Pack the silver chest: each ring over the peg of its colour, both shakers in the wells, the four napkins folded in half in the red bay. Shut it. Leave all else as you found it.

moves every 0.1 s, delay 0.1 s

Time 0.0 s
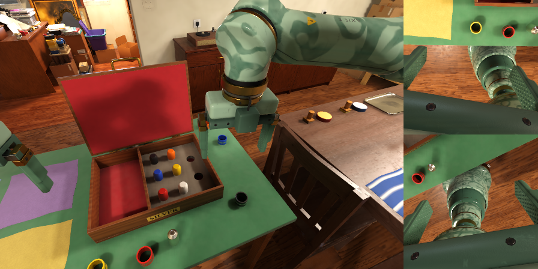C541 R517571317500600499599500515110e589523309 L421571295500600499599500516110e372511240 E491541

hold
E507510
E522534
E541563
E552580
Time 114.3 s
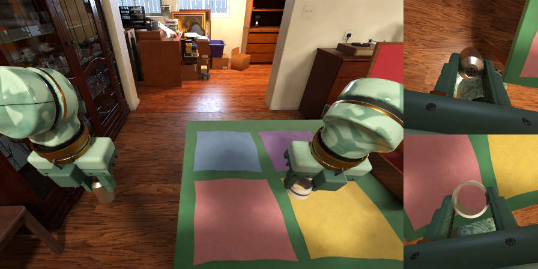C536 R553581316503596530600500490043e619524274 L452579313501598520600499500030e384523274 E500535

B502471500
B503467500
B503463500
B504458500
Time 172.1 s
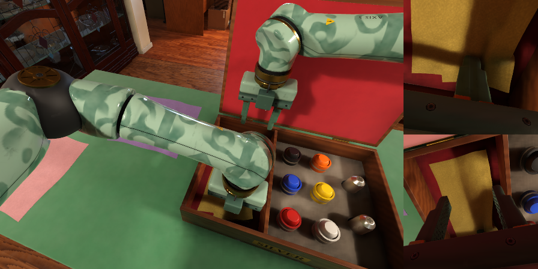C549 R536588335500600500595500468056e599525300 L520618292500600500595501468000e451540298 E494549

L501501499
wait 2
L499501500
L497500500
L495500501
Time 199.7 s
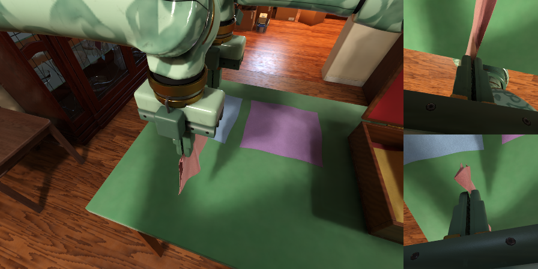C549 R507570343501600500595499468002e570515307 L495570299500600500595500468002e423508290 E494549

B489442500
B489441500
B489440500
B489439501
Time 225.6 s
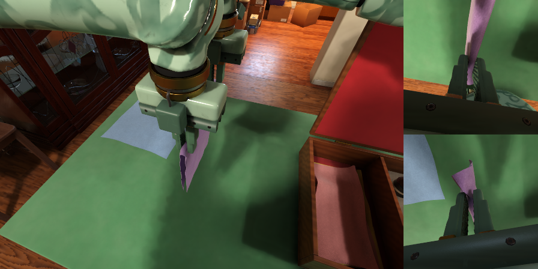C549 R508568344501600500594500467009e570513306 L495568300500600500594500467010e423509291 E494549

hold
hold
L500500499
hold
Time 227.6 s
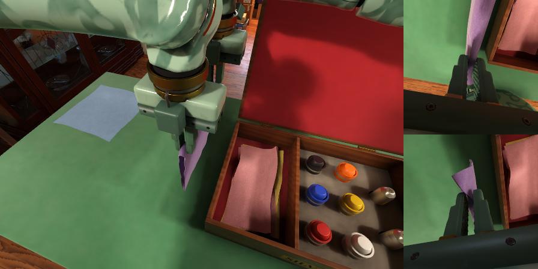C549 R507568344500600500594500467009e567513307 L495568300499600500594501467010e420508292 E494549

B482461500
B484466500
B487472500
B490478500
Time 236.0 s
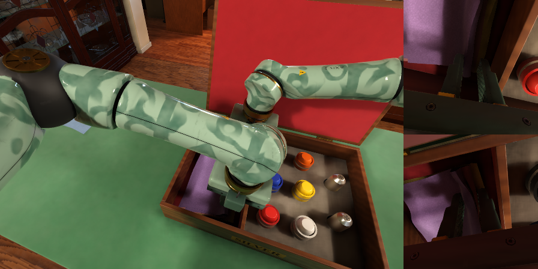C549 R531610335495600502594505467020e597538302 L518610291495600502594505467020e452535298 E494549

R501489499499500496500 L501489499
R500489499 L500489500
R498489500 L499489499
R497489501 L497489500
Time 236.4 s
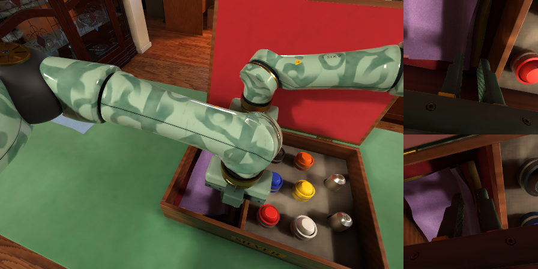C549 R531606335500600500594500467020e594533303 L518606291500600501594500467020e448534299 E494549

R496489501 L496490501
R495490501 L495490501
R495491501 L495490501e493497500
R494491502 L494491502
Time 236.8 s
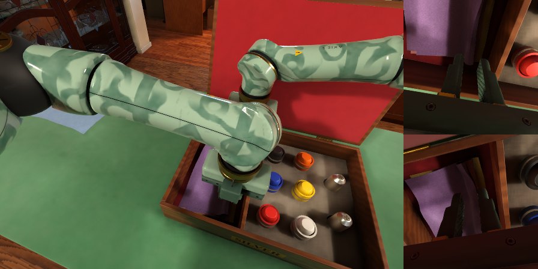C549 R529602336500600500594500467020e593531304 L516601292500600501594501467020e446530298 E494549

R494491502 L494492501
R494491502 L494491501
R494491502 L494491502
R493491502 L493491502
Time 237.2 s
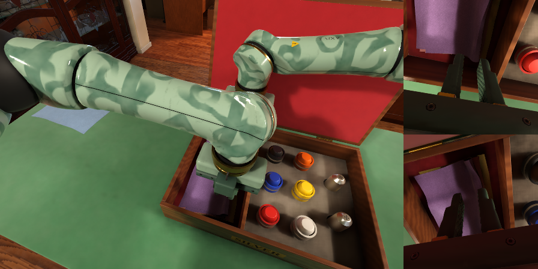C549 R527598337500600500594500467020e591529305 L514598293500600501594500467020e443529298 E494549

R493492501 L493492502
R493492502 L493492502
R493491502 L493492502
R493491502 L493491502
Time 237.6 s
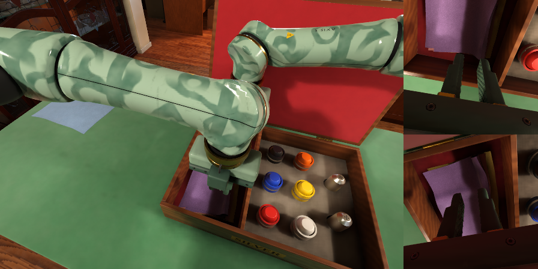C549 R524595338500600500594500467020e588528305 L511594294500600501594500467020e440526298 E494549

R493491502 L493491501
R493492502500500500536 L493492501500500500536
R493492502 L493492502
R493492502 L493492502
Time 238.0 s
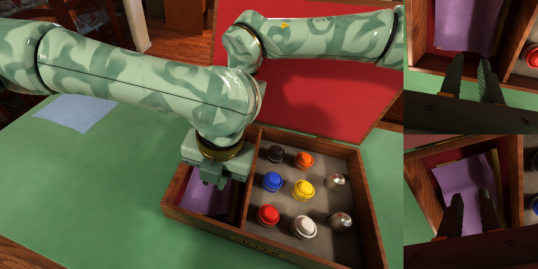C549 R521591339500600500594500467037e585526306 L508591295500600501594500467036e436524297 E494549

R494493502 L494493501
R495494501 L495494501
R496495500 L497495501
R498496500 L498497500
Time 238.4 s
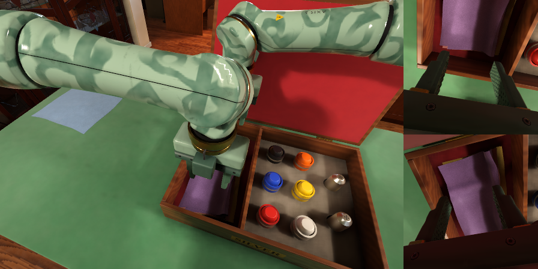C549 R518588340500600500594500467056e583524307 L506588296500600501594500467056e433522297 E494549

R499498500 L499498500
hold
hold
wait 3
B501502500
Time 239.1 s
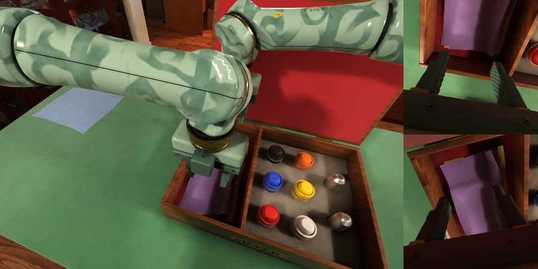C549 R518588340500600500594500467056e582524307 L505588296500600501594500467056e433521297 E494549

B503505500
B505509501
B506513502
B508517502
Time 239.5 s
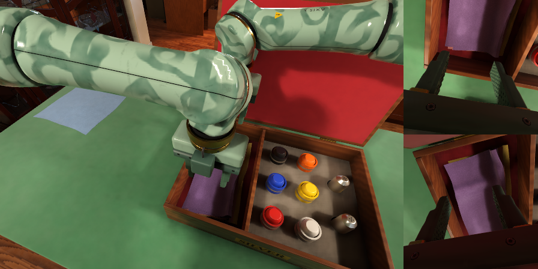C549 R518588340500600500594500467056e583524306 L505588296500600501594501467056e434521296 E494549

B510521502
B512524502
L499500500 B513527502
B515530503
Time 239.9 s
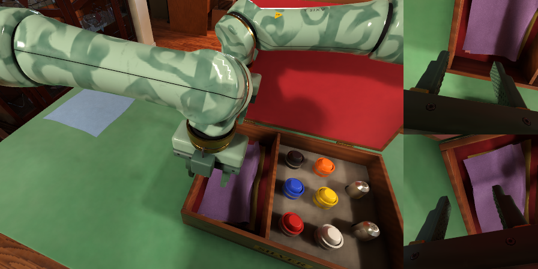C549 R518588340500600500594500467056e584524306 L505588296500600501594500467056e435521296 E494549

B516534503
B517536504
B519538504
B520541504
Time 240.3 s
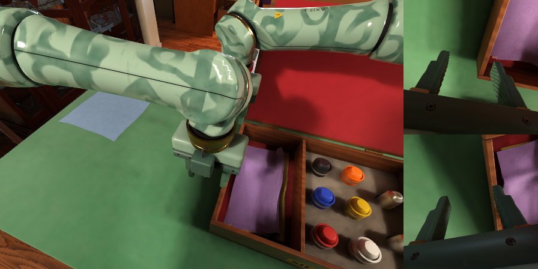C549 R518588340500600500594500467056e584524306 L505588296500600501594500467056e435521296 E494549

B521543504
B521544505
B522546505
B523547504
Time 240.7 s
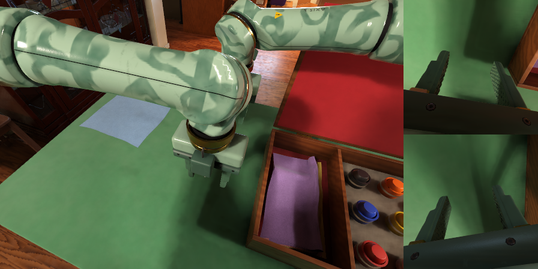C549 R518588340500600500594500467056e585524306 L505588296500600501594500467056e436521296 E494549

B523548504
B523548505
B523548505
B524548505
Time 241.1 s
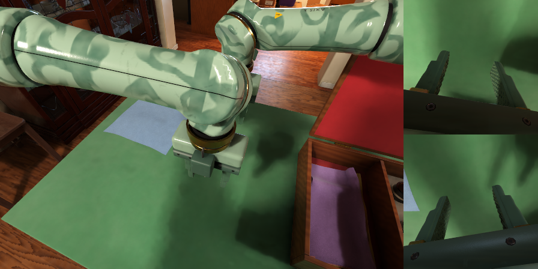C549 R518588340500600500594500467056e585524306 L505588296500600501594500467056e436521296 E494549

B523547505
B523546504
B522546504
B521544504
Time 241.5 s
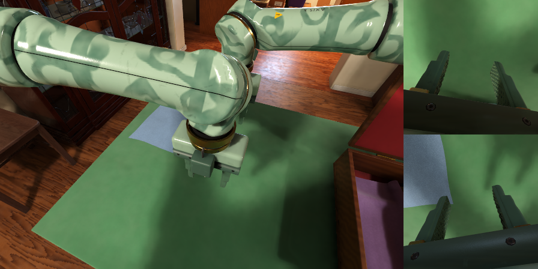C549 R518588340500600500594500467056e585524306 L505588296500600501594500467056e436521296 E494549

B520542505
B520541504
B519538504
B517535503
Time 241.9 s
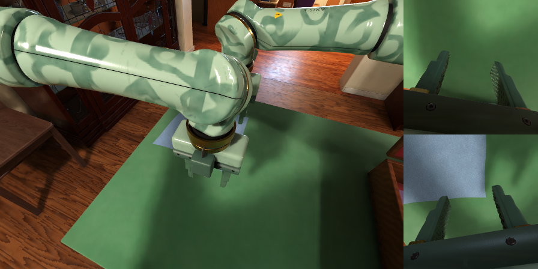C549 R518588340500600500594500467056e584524306 L505588296500600501594500467056e435521296 E494549

B516533503
B515530503
B513527503
B511523503
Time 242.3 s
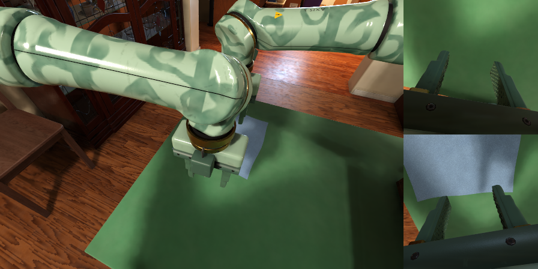C549 R518588340500600500594500467056e584524306 L505588296500600501594500467056e435521296 E494549

B510520502
B508516501
B506513501
B504509501
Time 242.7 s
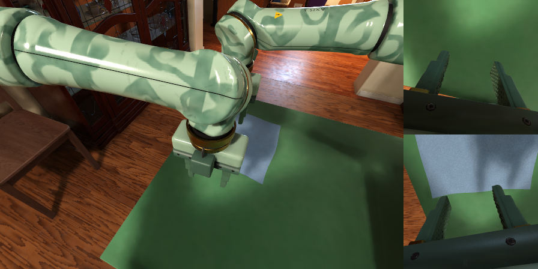C549 R518588340500600500594500467056e583524306 L505588296500600500594500467056e434521296 E494549

B502505501
hold
hold
R504500504 L503500505
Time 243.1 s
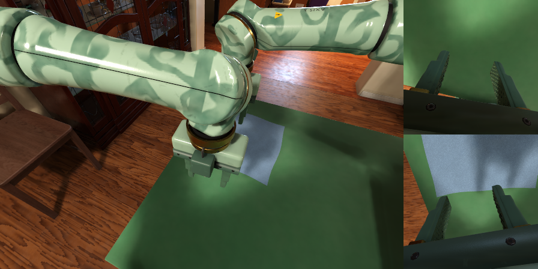C549 R518588340500600500594500467056e582524307 L505588296500600501594500467056e433521297 E494549

R508501511501501500500 L506501511501501500500
R513503517502502499500 L510503518502502499500
R518504523503503498500 L513504524503503499500
R523504529504504498500 L516505532504503498500
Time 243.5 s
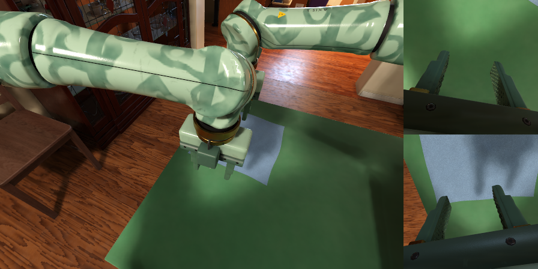C549 R522589346501600502594500465056e583524307 L508589302501600502594500465056e435523297 E494549

R526505534505504498500 L520505537505504498500
R528506536506505498500 L521505540506505498500
R527505536506505498500 L521506539506505498500
R524504531505504498500 L518505534505504498500
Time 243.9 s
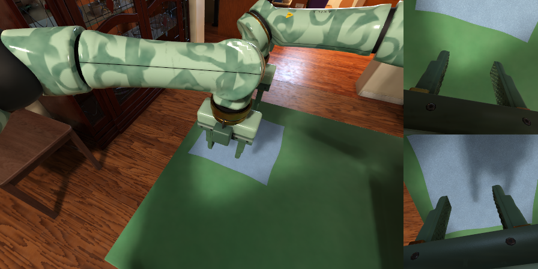C549 R533591360504600509591500459056e584526307 L517591318503600509591500459056e442528298 E494549

R520503526503503498500 L515503528504503498500
R515502519502502498500 L511502521503502498500
R510501513502501499500 L508502514502502499500
R505500506 L504501507
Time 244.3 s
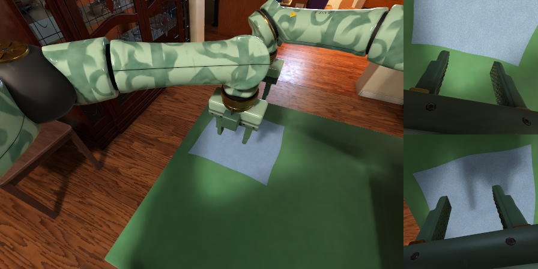C549 R541593371507599512589500455056e582528307 L523593329506599513589500455056e450533298 E494549

R501500502
hold
hold
L500499500
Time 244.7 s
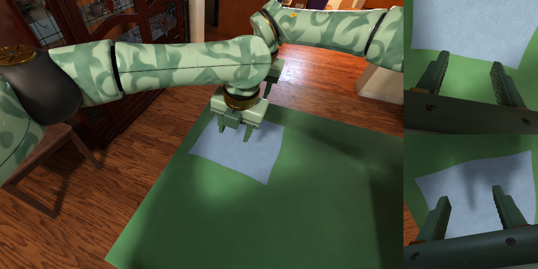C549 R542593372507599513589500455056e582528308 L524593330506599513589500455056e451534298 E494549

R500499499
R500503499 L500504500
R500511500499500501500 L501512500499500500500
R499523501498500501500 L501522501498500501500
R499532502496500502500 L500532502496500502500
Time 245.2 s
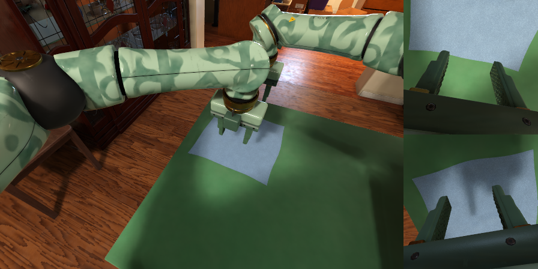C549 R542597372506599512589500455056e581530308 L524597330506599512589500455056e452536298 E494549

R499538502495500502500 L500538501495500503500
R500539500495500503500 L500540500495500503500
R499534499496500502500 L500535499496500502500
R500526499497500501500 L499527498497500501500
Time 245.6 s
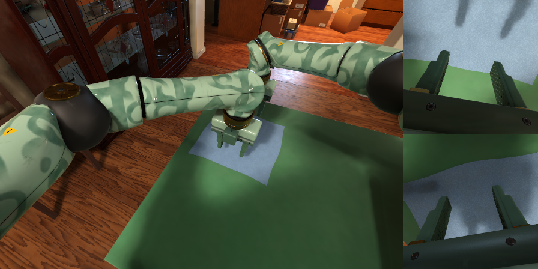C549 R541613373502600505589500455056e577540309 L524613331502600505589500455056e457546297 E494549

R499516499 L499516498
R500506499 L500506499
hold
L500499500
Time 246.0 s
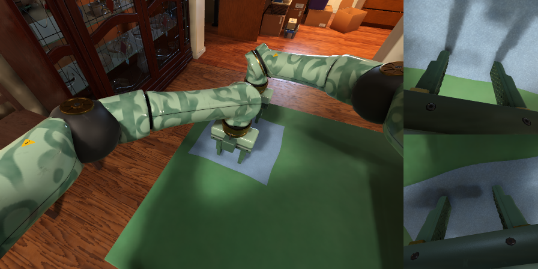C549 R541619373502600503589500455056e573545310 L524619330502600503589500455056e459551296 E494549

hold
R500501500 L499501500
R500504500 L499504499
R500507500 L499507499
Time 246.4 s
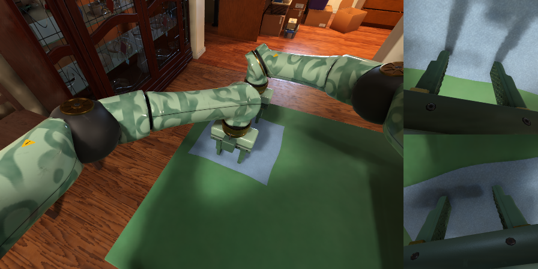C549 R541620373502600503589500455056e573545310 L524620331502600503589500455056e459551296 E494549

R500507500 L499507500
R500505499 L500505500
hold
hold
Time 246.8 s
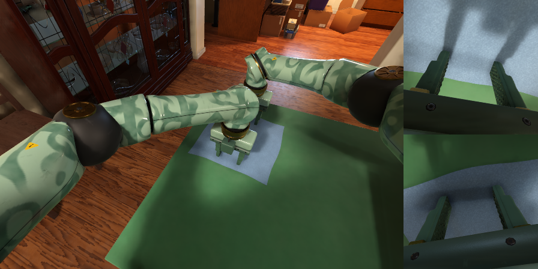C549 R541622373501600503589500455056e573547310 L524622331502600503589499455055e459553296 E494549

R500503499499500500495 L500503500500499501496
hold
hold
hold
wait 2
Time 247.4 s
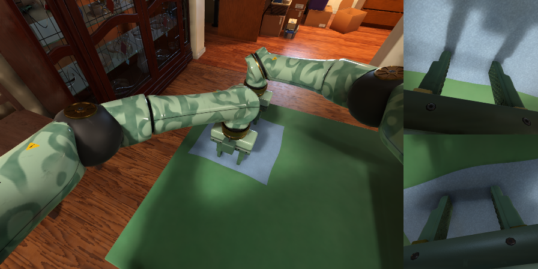C549 R541622373501600503589500455051e573547310 L524622331502600502589499455051e460553296 E494549

hold
R501503499
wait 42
R501503499500500500494 L499503500501500501494
hold
L498503501
hold
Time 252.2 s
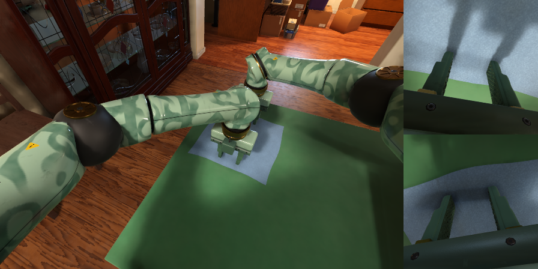C549 R541622373501600503589501455045e573547310 L524622331502600503589499455046e459553296 E494549

hold
R500503500500500500495 L498503501500500501494
hold
hold
hold
